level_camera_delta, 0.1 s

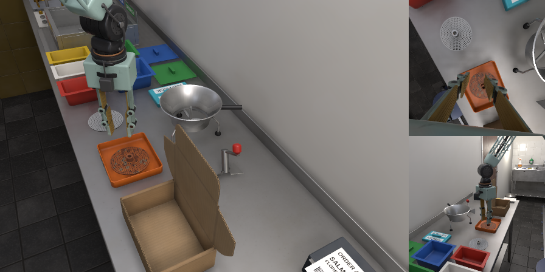R -227 657 780, 0 100 -1, 100 0 -7, 48. Camera 753, 4 66 75, 100 -5 0

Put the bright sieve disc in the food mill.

R471500548500500500500
